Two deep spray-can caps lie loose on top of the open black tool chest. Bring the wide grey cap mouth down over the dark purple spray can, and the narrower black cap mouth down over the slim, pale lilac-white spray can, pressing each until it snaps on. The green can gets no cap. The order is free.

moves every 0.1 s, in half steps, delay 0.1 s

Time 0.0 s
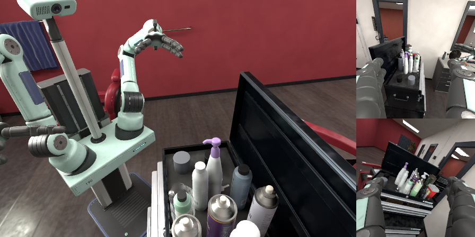C537 R401576339599507491494459409152t500408677i515590678m485590678e331540429 L474559455520513403404485478152t500592677i515409678m485409678e403593575

hold
L502504496503500500500t500496500i500504500m500504500
L507510489506502500500t500493500i500508500m500508500
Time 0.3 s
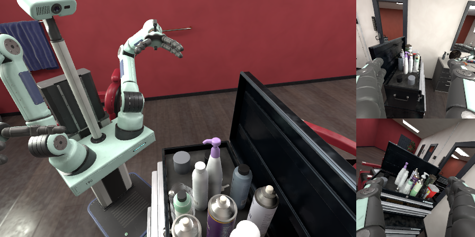C537 R401576339599507491494459409152t500408677i515590678m485590678e331540429 L474559455520513403404485478152t500591677i515411678m485411678e403592575

L513524476511502501500t500490500i500510500m500510500
L523540459518504503500t500490500i500510500m500510500
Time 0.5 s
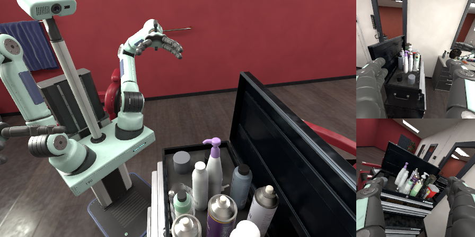C537 R401576339599507491494459409152t500408677i515590678m485590678e331540429 L475561453519517403403485479145t500585677i515418678m485418678e405590574

L530556446525506505500t500491500i500510500m500510500
L534564435529508507500t500493500i500510500m500510500
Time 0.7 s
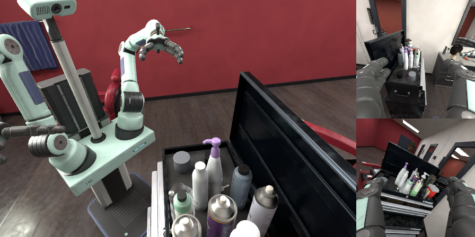C537 R401576339599507491494459409152t500408677i515590678m485590678e331540429 L478566449517523404403485479135t500580677i515422678m485422678e406587573

L537570429532508507500t500494500i500510500m500510500
L540572429534508506500t500494500i500511500m500511500
